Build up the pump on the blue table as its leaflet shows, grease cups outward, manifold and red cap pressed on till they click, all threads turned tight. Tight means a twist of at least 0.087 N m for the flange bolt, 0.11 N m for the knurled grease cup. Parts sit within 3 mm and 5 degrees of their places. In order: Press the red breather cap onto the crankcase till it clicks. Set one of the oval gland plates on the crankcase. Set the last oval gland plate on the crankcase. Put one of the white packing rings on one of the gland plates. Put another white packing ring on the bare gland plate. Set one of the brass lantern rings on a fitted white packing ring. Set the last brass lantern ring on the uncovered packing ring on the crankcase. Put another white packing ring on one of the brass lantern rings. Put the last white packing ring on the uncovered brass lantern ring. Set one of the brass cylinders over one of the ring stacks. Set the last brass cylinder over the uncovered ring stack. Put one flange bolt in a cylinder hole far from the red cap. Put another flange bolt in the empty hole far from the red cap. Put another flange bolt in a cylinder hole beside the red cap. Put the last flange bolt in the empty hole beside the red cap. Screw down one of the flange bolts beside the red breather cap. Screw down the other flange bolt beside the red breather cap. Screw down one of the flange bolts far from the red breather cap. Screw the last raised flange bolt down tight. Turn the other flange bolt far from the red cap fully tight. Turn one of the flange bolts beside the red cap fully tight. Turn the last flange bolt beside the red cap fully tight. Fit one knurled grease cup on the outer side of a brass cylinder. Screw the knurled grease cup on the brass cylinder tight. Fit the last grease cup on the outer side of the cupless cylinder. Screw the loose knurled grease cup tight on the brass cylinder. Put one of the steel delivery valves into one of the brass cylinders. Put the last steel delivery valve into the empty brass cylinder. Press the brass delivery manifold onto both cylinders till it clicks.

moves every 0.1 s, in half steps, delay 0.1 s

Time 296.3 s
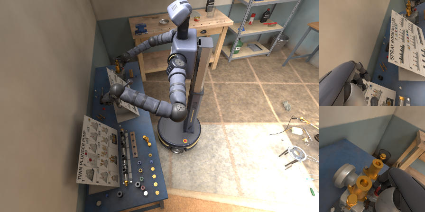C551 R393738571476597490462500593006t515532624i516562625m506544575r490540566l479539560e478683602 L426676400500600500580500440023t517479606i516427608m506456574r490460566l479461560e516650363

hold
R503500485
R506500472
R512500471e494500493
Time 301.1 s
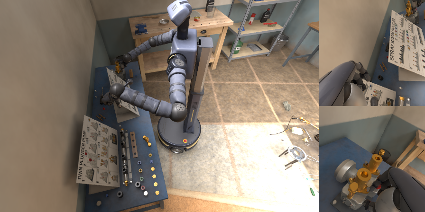C551 R397738569476597490462500593007t515531624i515562625m506544575r490540566l479539560e479684603 L426676400500600500580500440023t517479606i516427608m506456574r490460566l479461560e516650363

R471500518i500498500
R473500508i500502501
hold
hold
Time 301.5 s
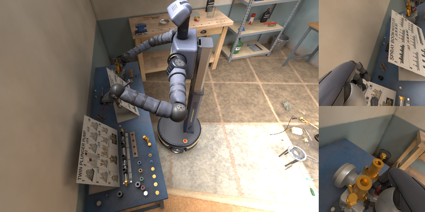C551 R393738571476597490462500593006t515531624i516561625m506544575r490540566l479539560e478683602 L425676400500600500580500440023t517479606i516427608m506456574r490460566l479461560e516650363

hold
hold
hold
R501502485
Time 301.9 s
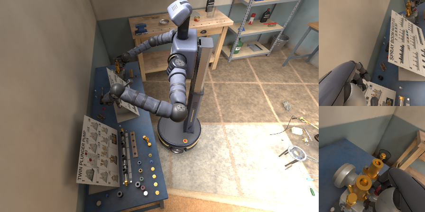C551 R393738571476597490462500593006t515532624i516562625m506544575r490540566l479539560e478683602 L426676400500600500580500440023t517479606i516427608m506456574r490460566l479461560e516650363

R505502473e492498489
R514500470
R522500479
R525502501i500492498
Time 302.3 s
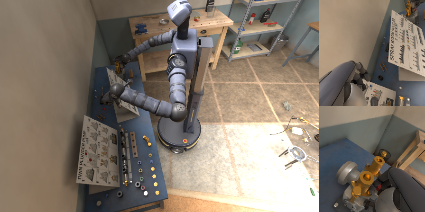C551 R395738568475597491463499593011t515532624i515571627m506544575r490540566l479539560e477683601 L425676400500600500580500440023t517479606i516427608m506456574r490460566l479461560e516650363

R518502519i501488498
R493500524i501490498
R471500516i500498500
R474500493i500502500
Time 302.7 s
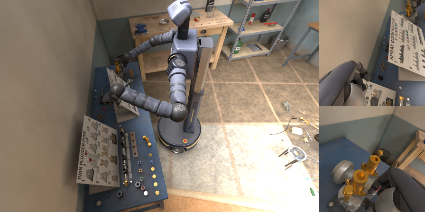C551 R394738571476597490462500593005t515531624i516559625m506544575r490540566l479539560e478683602 L426676400500600500580500440023t517479606i516427608m506456574r490460566l479461560e516650363

R493500475
R513498473i500502500
R523500481
R525502501i500493499
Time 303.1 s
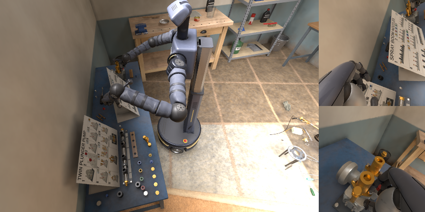C551 R395738567476597491462499593011t515532624i515572627m506544575r490540566l479539560e478684601 L425676400500600500580500440023t517479606i516427608m506456574r490460566l479461560e516650363

R518502519i501488498e515492523
R493500524i501490498
R471500518i500497500
R476500493i500501500
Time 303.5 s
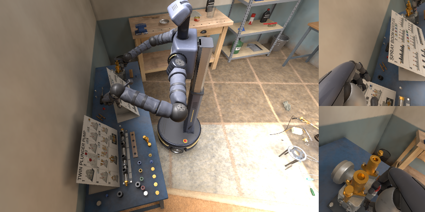C551 R394738571476597490462500593005t515531624i516560625m506543575r490540566l479539560e478683602 L426676400500600500580500440023t517479606i516427608m506456574r490460566l479461560e517650363

R495500475i500502501
R513500473i500501500
R523500481
R525502501
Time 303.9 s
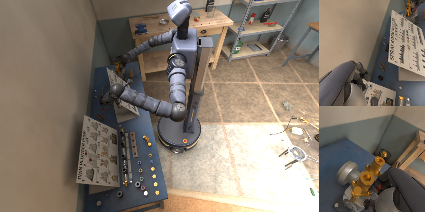C551 R395738568475596491462499593011t515532624i515571627m506544575r490540566l479539560e477684601 L425676400500600500580500440023t517479606i516427608m506456574r490460566l479461560e516650363

R518502519i501489498
R495500524i501490498
R473500516i500497499
R476500493i500501500
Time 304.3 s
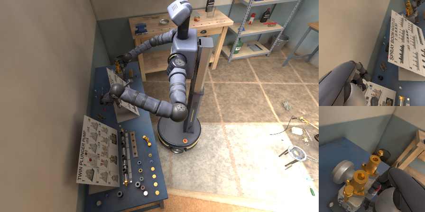C551 R394738571476597490462500593005t515531624i516559625m506544575r490540566l479539560e478684602 L426676400500600500580500440023t517479606i516427608m506456574r490460566l479461560e517650363

R495500476e487496486
R513500473i500502501
R522500479i500498500
R524502499i500493499
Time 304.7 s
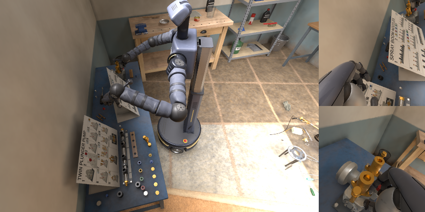C551 R395737567475596491463499593011t515532624i515572627m506544575r490540566l479539560e477683601 L425676400500600500580500440023t517479606i516427608m506456574r490460566l479461560e516650363

R519502521i501488498
R493500524i501489498
R471500518i500497499
R476500493i500501500
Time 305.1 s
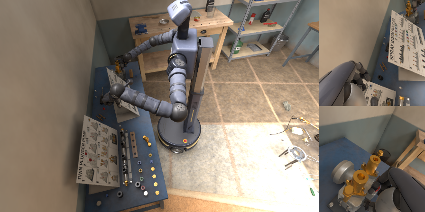C551 R394738571476597490462500593005t515531624i516559625m506544575r490540566l479539560e478683602 L426676400500600500580500440023t517479606i516427608m506456574r490460566l479461560e517650363

R495500475i500503500
R512500471
R523500481
R525502501
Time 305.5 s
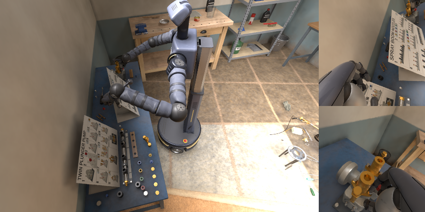C551 R395738567475597491462499593011t515532624i515572627m506544575r490540566l479539560e478684601 L425676400500600500580500440023t517479606i516427608m506456574r490460566l479461560e516650363

R518502519i501488498e515494525
R493500524i501490498
R471500518i500497500
R476500493i500501501
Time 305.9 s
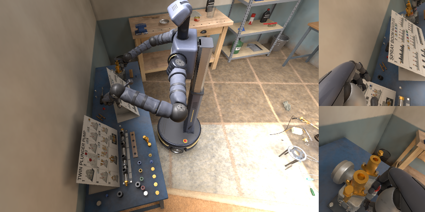C551 R394738571476596490462500593005t515531624i516560625m506544575r490540566l479539560e478683602 L426676400500600500580500440023t517479606i516427608m506456574r490460566l479461560e516650363

R495500475
R513500473i500501500
R523502481i500498499
R525502501i500492498
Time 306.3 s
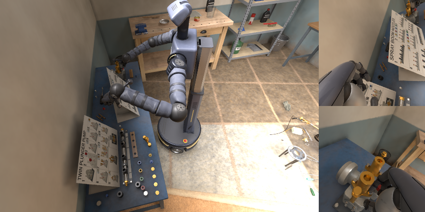C551 R395738567475596491462499593011t515531624i515572627m506544575r490540566l479539560e477684601 L425676400500600500580500440023t517479606i516427608m506456574r490460566l479461560e516650363

R520502518i501488497
R495500524i501490498
R471500520i500498500
R473500510i500501501e488490492
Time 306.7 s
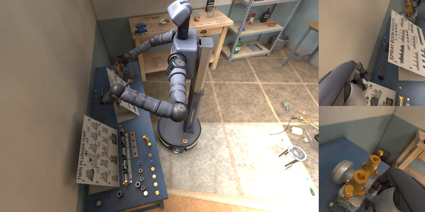C551 R394738571476597490462500593005t515531624i516560625m506544575r490540566l479539560e479684602 L426676400500600500580500440023t517479606i516427608m506456574r490460566l479461560e516650363

Ri500502501
Ri500502500
hold
hold
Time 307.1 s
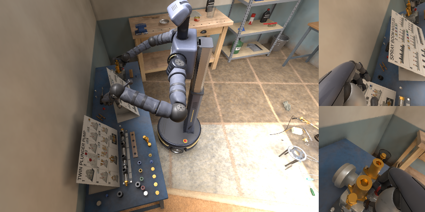C551 R393738571476597490462500593006t515531624i516562625m506544575r490540566l479539560e478683602 L426676400500600500580500440023t517479606i516427608m506456574r490460566l479461560e516650363

hold
R501500485
R504500471
R514500469
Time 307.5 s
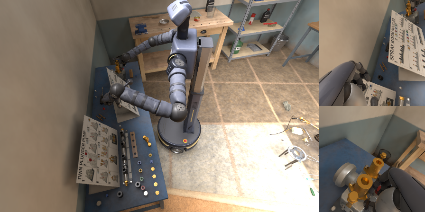C551 R393738569476597490462500593008t515531624i515565626m506544575r490540566l479539560e477683601 L426676400500600500580500440023t517479606i516427608m506456574r490460566l479461560e516650363

R520500479i500497500
R523502501i500492499
R519502521i501488498
R493500524i501489498
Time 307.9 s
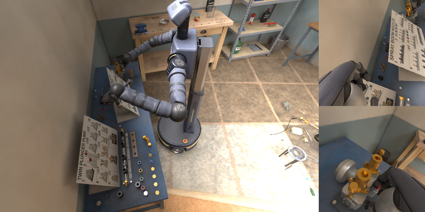C551 R397738569476597490462500593007t515531624i515563626m506544575r490540566l479539560e479684603 L426676400500600500580500440023t517479606i516427608m506456574r490460566l479461560e516650363

R471500516i500498499
R476500493i500502500
R495500475e487496486
R512498471
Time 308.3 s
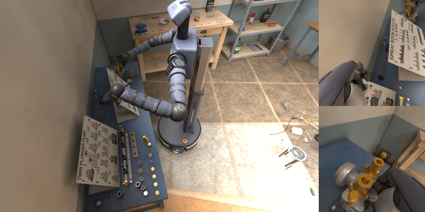C551 R393738569476597490462500593008t515531624i515565626m506544575r490540566l479539560e477683601 L425676400500600500580500440023t517479606i516427608m506456574r490460566l479461560e516650363

R522498479
R525502501
R518502519i501488498
R493500524i501490498
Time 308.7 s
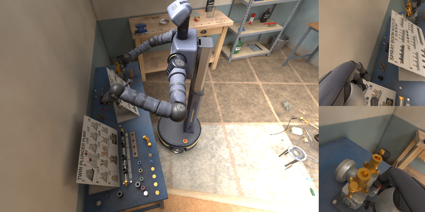C551 R397738569476597490462500593007t515532624i516563625m506544575r490540566l479539560e479684603 L426676400500600500580500440023t517479606i516427608m506456574r490460566l479461560e516650363

R471500518i500497500
R474500495i500501501
R495500475
R512500471i500502500
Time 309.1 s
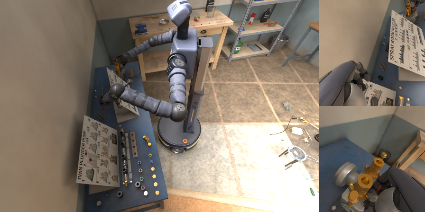C551 R393738569476597490462500593007t515531624i515564626m506544575r490540566l479539560e477684601 L425676400500600500580500440023t517479606i516427608m506456574r490460566l479461560e516650363

R522500479i500498499
R525502501i500493498
R519502521i501488497e515494525
R495500524i501489498e505490513
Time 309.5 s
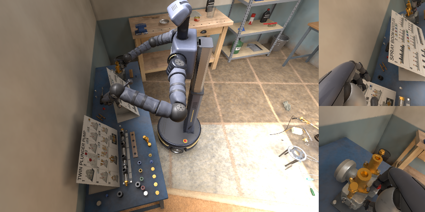C551 R397738569476597490462500593007t515531624i515563625m506543575r490540566l479539560e479684603 L426676400500600500580500440023t517479606i516427608m506456574r490460566l479461560e516650363

R473500516i500497500e491490494
R476500493i500501501
R495502476i500503501
R513500473
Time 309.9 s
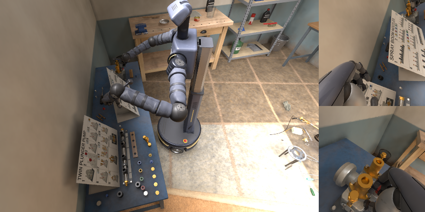C551 R393738569476597490462500593008t515531624i515565626m506544575r490540566l479539560e477683601 L425676400500600500580500440023t517479606i516427608m506456574r490460566l479461560e516650363

R522500479i500498499
R525502501i500493498
R518502519i501488498
R493500524i501490498
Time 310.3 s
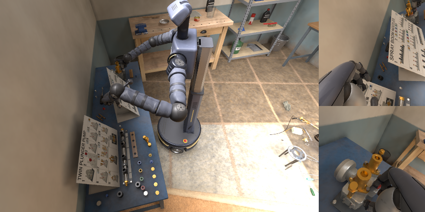C551 R397738569476597490462500593007t515531624i515563625m506543575r490540566l479539560e479684603 L426676400500600500580500440023t517479606i516427608m506456574r490460566l479461560e516650363

R471500516i500498500
R476500493i500501500
R495500476i500503501
R513500473i500501500
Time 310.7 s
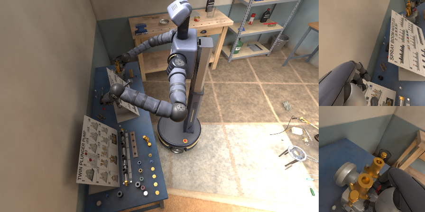C551 R393738569476597490462500593008t515531624i515565626m506544575r490540566l479539560e477684601 L425676400500600500580500440023t517479606i516427608m506456574r490460566l479461560e516650363

R522500479
R525502501i501493498e510498516
R519502521i501488498
R493500524i501490498
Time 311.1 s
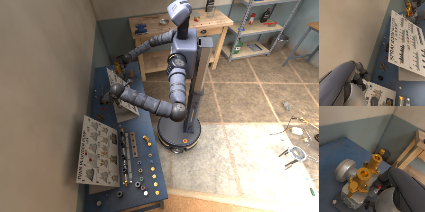C551 R397738569476597490462500593007t515531624i516563625m506544575r490540566l479539560e479684603 L426676400500600500580500440023t517479606i516427608m506456574r490460566l479461560e516650363

R471500516i500497500
R476500493i500501500
R495500475i500503501
R513500473
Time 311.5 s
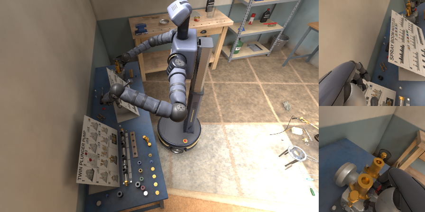C551 R393738569476597490462500593008t515531624i515564626m506544575r490540566l479539560e477683601 L425676400500600500580500440023t517479606i516427608m506456574r490460566l479461560e516650363

R522500479i500498500
R525502501i500492498
R519504521i501488498
R493500524i501490498e505490513
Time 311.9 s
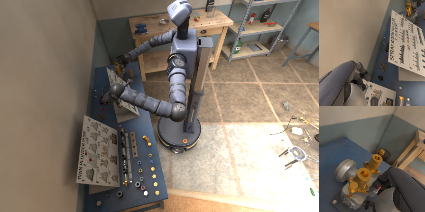C551 R397738569476597490462500593007t515531624i515563625m506544575r490540566l479539560e479684603 L426676400500600500580500440023t517479606i516427608m506456574r490460566l479461560e516650363

R471500518i500498500
R473500508i500501500
Ri500502500
R500498502i500502500
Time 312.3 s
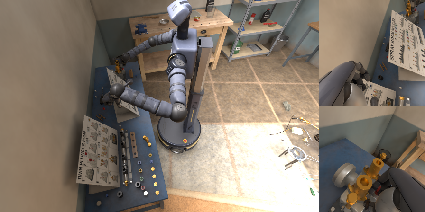C551 R393738571476597490462500593006t515531624i516561625m506544575r490540566l479539560e478683602 L425676400500600500580500440023t517479606i516427608m506456574r490460566l479461560e516650363

R502498502
hold
hold
R501500485
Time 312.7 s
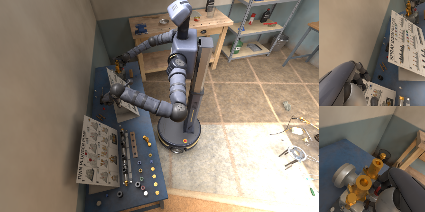C551 R393738572476597490462500593006t515532624i516562625m506544575r490540566l479539560e478683602 L426676400500600500580500440023t517479606i516427608m506456574r490460566l479461560e516650363

R506500470
R514500470
R521500481
R525502501i500492499
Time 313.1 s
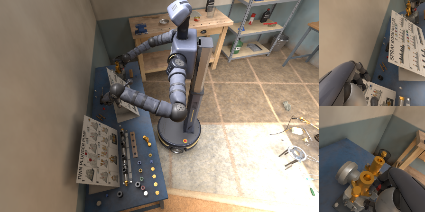C551 R395738568475596491463499593011t515532624i515571627m506544575r490540566l479539560e477684601 L425676400500600500580500440023t517479606i516427608m506456574r490460566l479461560e516650363

R518502519i501488498
R492500522i501489498
R471500516i500498500
R476500495i500502500e485492485
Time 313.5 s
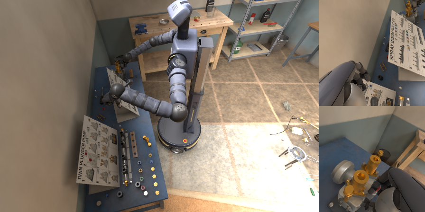C551 R394738571476597490462500593005t515531624i516559625m506544575r490540566l479539560e478684602 L426676400500600500580500440023t517479606i516427608m506456574r490460566l479461560e516650363

R495500476e487496486
R513498473i500502500
R522500479i500498500
R522502499i501492499
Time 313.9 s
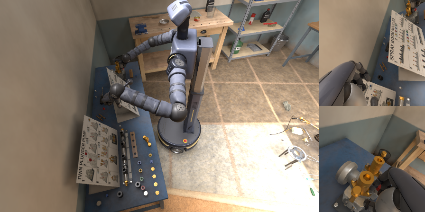C551 R395738568476597491463500593011t515532624i514571627m506544575r490540566l479539560e477684601 L426676400500600500580500440023t517479606i516427608m506456574r490460566l479461560e516650363

R516502519i501489498
R493500524i501490498
R471500518i500498499
R476500493i500501500
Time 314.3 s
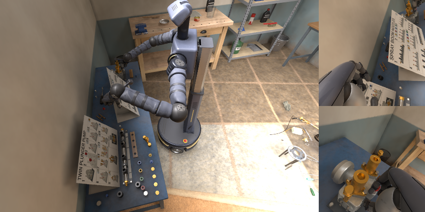C551 R394738571476597490462500593005t515531624i516560625m506544575r490540566l479539560e478683602 L426676400500600500580500440023t517479606i516427608m506456574r490460566l479461560e516650363

R495500475i500503501
R513500473
R522500479
R525502501i501492498e512496518
